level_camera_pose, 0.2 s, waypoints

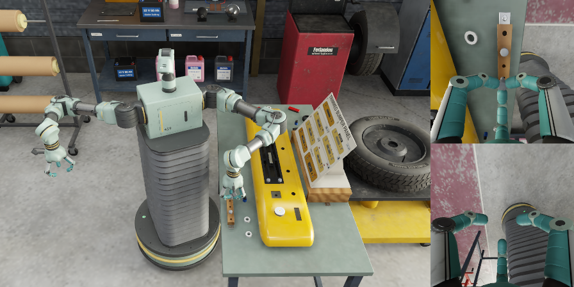R -699 1255 1258, 0 100 0, 49 0 87, 54, tips 0 -35 136, 30 17 136, -30 17 136. L 99 1301 1150, 0 100 0, -85 0 -52, 12, tips 0 14 132, 12 -7 132, -12 -7 132. Base. Camera 1382, 1 65 76, 100 -2 0
R325814564500600500549500587054t500500500i500500500m500500500 L525825538500600500415500448012t500500500i500500500m500500500 B500500500

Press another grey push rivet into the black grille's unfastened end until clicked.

R325814565499600500549500587054t500499500 L532818551500600500414500448000t500486489i482511483m519511482
